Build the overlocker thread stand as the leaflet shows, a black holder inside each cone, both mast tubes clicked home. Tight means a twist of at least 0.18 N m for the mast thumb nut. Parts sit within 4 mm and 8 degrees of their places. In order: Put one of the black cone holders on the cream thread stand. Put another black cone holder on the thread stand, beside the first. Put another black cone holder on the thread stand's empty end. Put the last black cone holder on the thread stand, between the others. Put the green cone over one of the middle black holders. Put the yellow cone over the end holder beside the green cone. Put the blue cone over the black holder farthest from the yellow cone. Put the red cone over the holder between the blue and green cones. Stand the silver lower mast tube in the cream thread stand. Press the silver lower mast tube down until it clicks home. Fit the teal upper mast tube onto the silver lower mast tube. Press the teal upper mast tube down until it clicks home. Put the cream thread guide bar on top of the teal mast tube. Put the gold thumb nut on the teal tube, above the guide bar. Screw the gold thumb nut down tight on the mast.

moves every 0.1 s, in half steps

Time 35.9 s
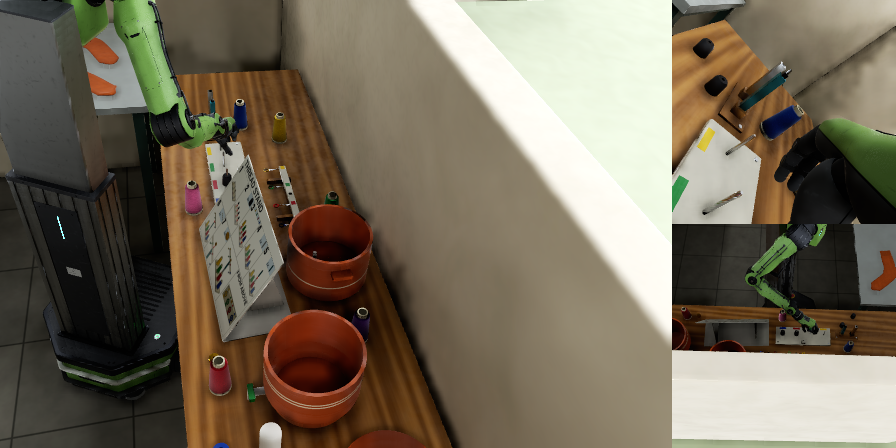C543 R443801654529593521491481598045t515517624i524576625m506576626r490540566e424720558

B500500579
B500500578
B500500575
B500500570
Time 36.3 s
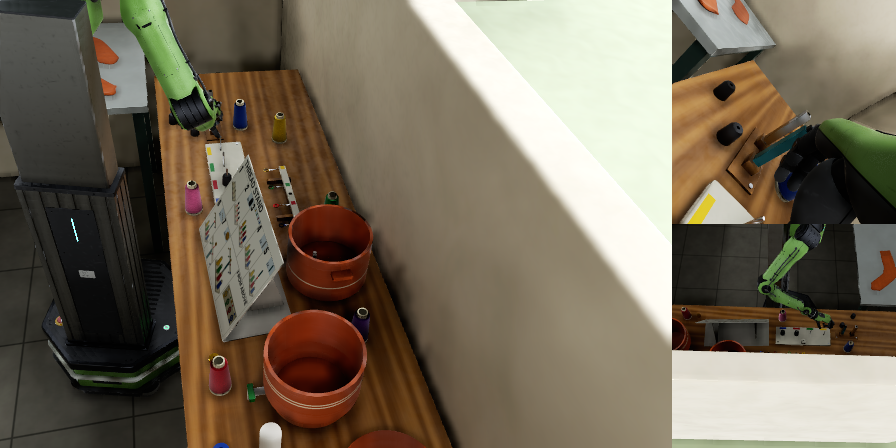C543 R428801675523593527468481593045t515517624i524576625m506576626r490540566e432720577

B500500566
B500500559
B500500551
B500500542
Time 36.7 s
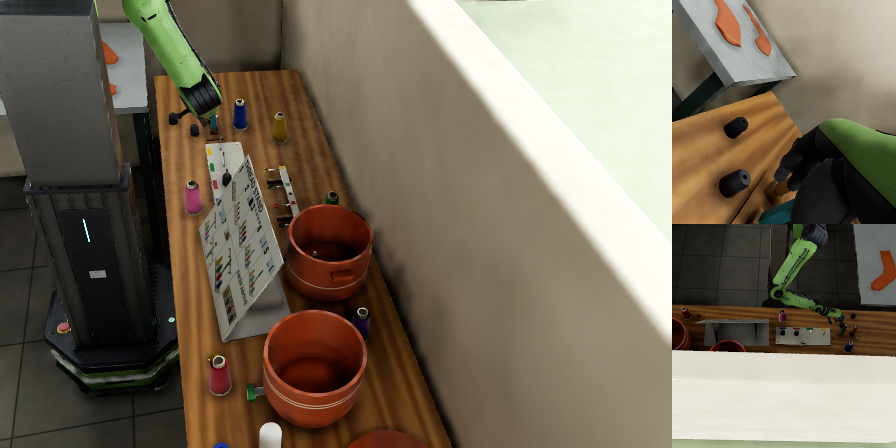C543 R416801687519593531454481587045t515517624i524576625m506576626r490540566e435720593

B500500533
R502500500 B500500522
B500500511
hold
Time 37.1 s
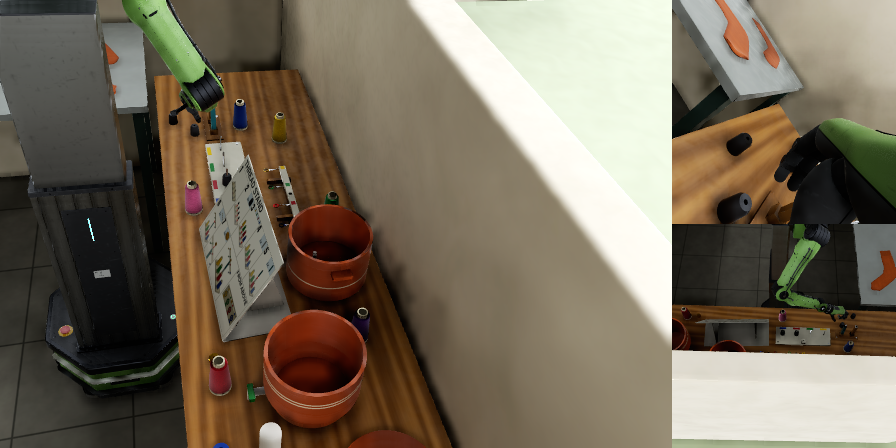C543 R410801692516593532448481583045t515517624i524576625m506576626r490540566e435719600

hold
hold
R498514525500508498500 B500500500
R496532546497514497500
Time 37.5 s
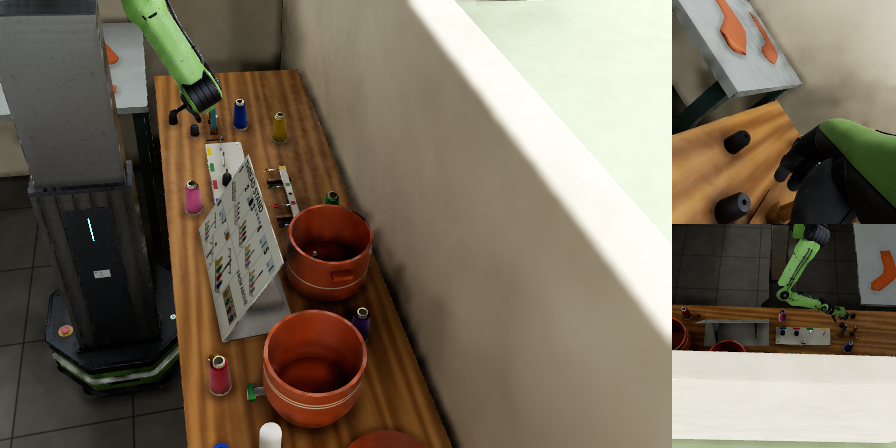C543 R410803695518593531451481585045t515517624i524576625m506576626r490540566e434721601

R491550541498512498500
R486558522500508500500
R490538509
R496512501
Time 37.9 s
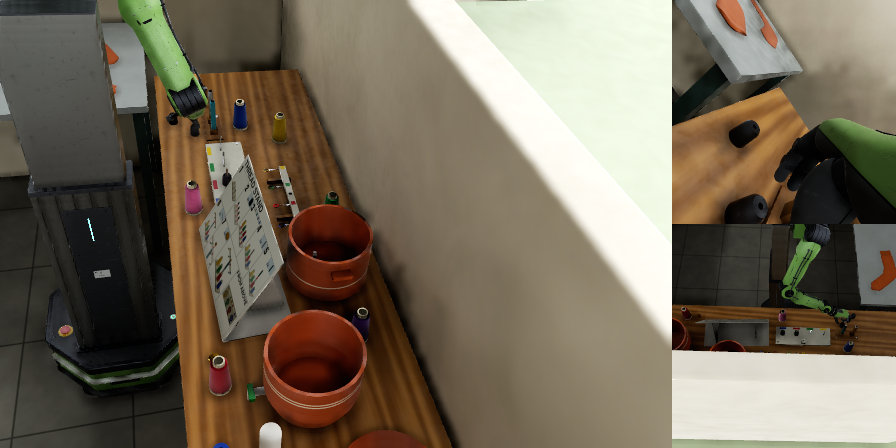C543 R407812700520593530455482588045t515517624i524576625m506576626r490540566e423730606

hold
hold
R498518502500502500500
R497536505
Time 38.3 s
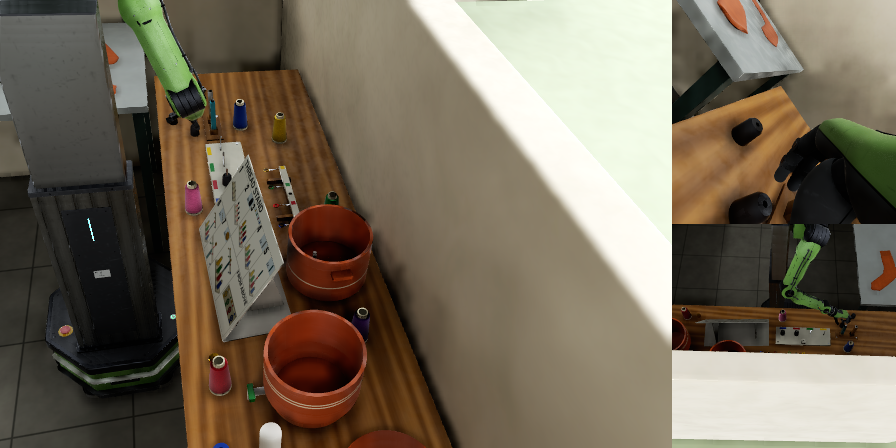C543 R407815700520593530456482588045t515517624i524576625m506576626r490540566e422731607

R495540505500502500500
R497534503498502500500t500504500i500495500m500495500
R498528502498502500500t500505500m500494500
R498522500t500505500i500495500m500494500
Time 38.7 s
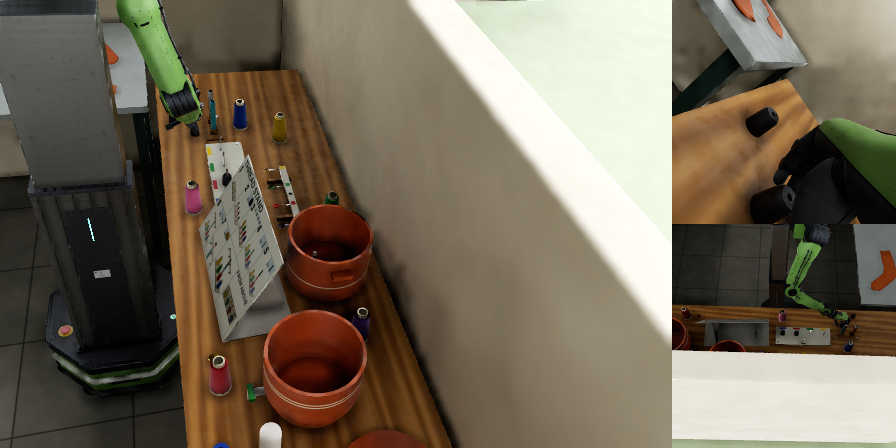C543 R407822700521593529457482589036t515520624i524572625m506571626r490540566e417734610

R498512500500500500500t500504500i500494500m500494500
R500504500t500504500i500495500m500494500
Rt500504500i500494500m500494500
Rt500504500i500494500m500494500
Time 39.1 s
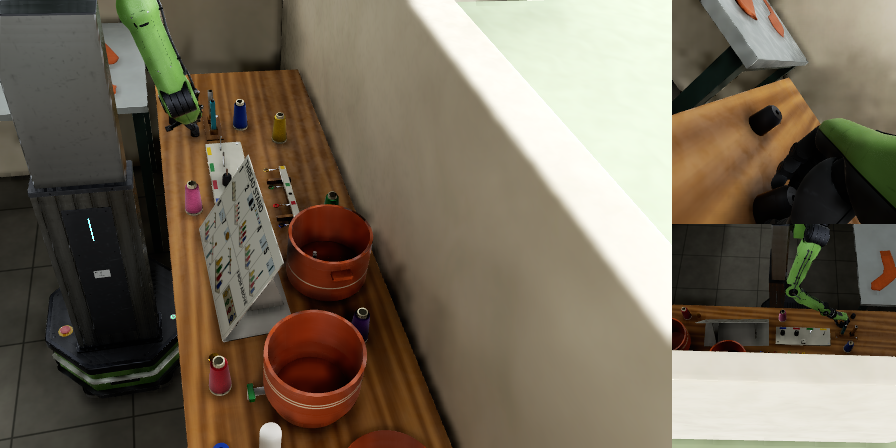C543 R407823700521593529457482589026t515524625i524565626m506565626r490540566e416735611

Rt499500500i500494500m500499499
Rt500504499i499498499m500497498
R500498500t501512497i499497498m500495497r500500498
R500480500t502518496i499495498m500492498r500500497
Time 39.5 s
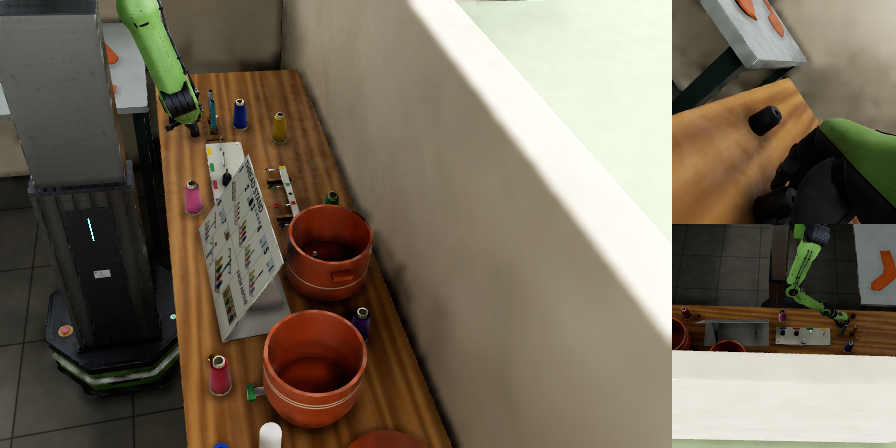C543 R407823700521593529457482589024t515524624i524564625m506564625r490540565e416735611

R503460497500498500500t501514497m500494498r500500497
R516442480500494498500r500500497
R528434461499490496500m499493497r500500497
R543444443501482494500t501514496i499493498r500500497
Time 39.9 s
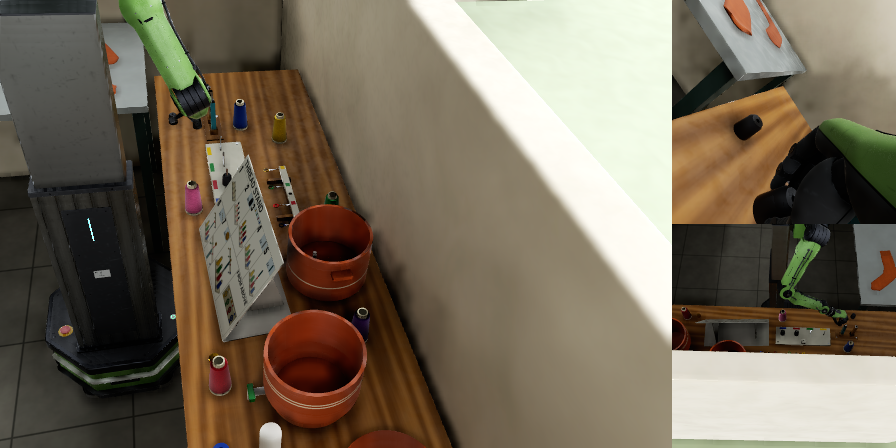C543 R410812696521593529453484587023t515526624i524564625m506564625r490540561e426728604

R552460433501476496500t501516496i498493498m500492497r500501497
R559470435503472497500t501517496i498492498m500491497r500501497
R565474442504470499500
R566472448502468502500r500501498
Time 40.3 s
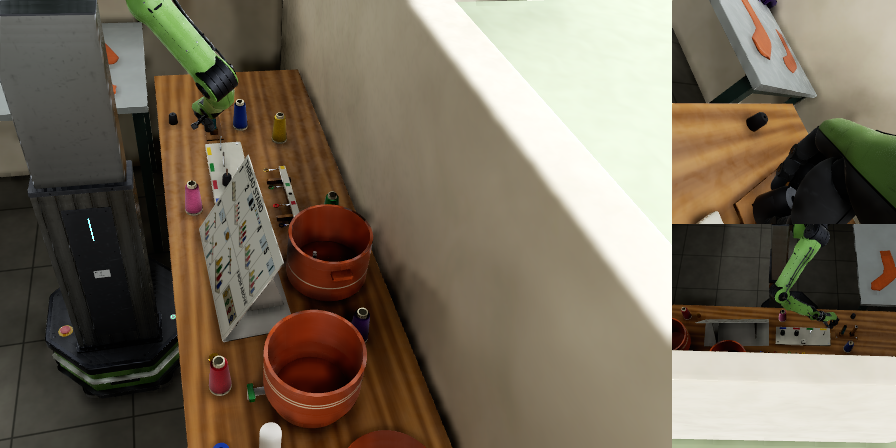C543 R424803681516592535434483573023t515526624i524563625m506563625r490541557e444711600

R562474455498470502500t501517495
R551486464497482505500
R541498472495494505500m500492497r500501499
R523500485
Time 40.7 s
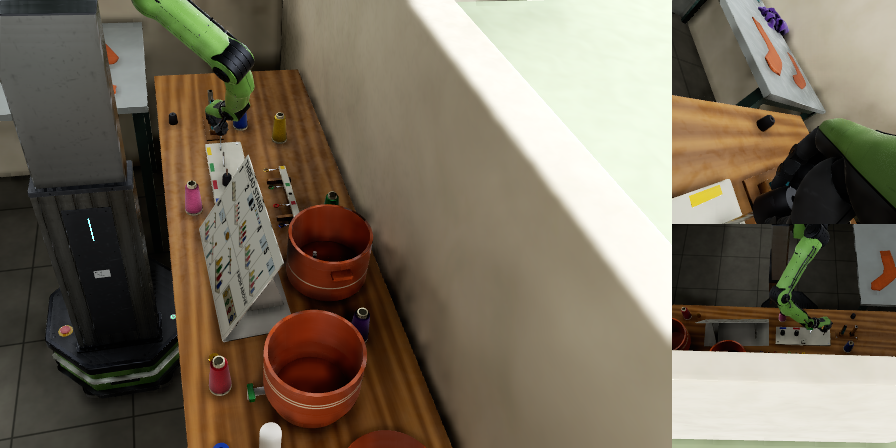C543 R434801674508593535426483565023t515526624i524563625m506563626r490543556e454699603

R507500494498500500500
hold
hold
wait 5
R493502506501504504500
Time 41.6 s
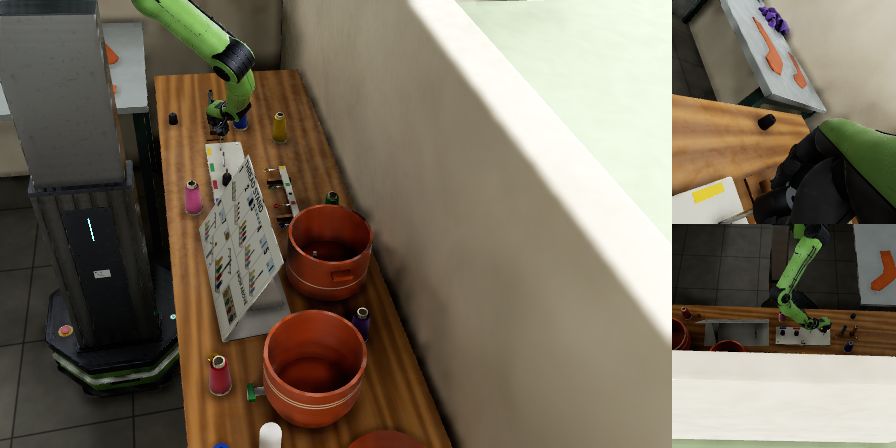C543 R434801673508594534426483565023t515526624i524563625m506563626r490543555e455699603

R490504509499508506500
R493506506499508504500
R497510503500508502500
R498516500500510500500
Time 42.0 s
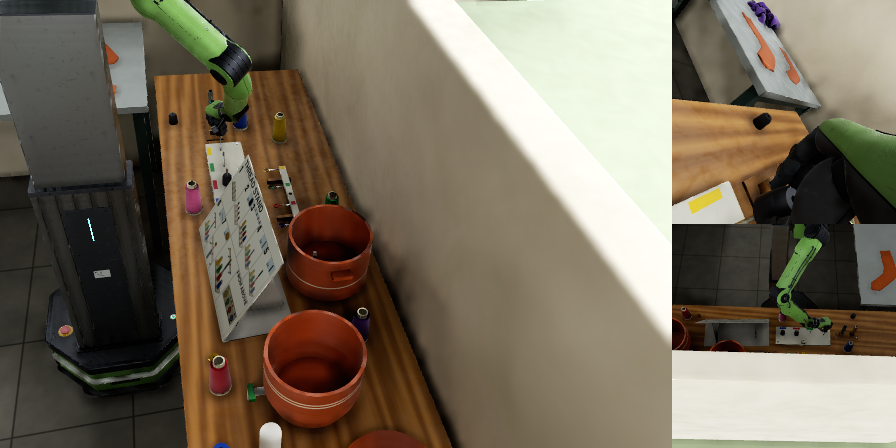C543 R433802675507594534431480570023t515526624i524563625m506563626r490543555e452702602

R500524500500512500500
R500532500500516500500
R498540500500518500500
R498544500500516498500
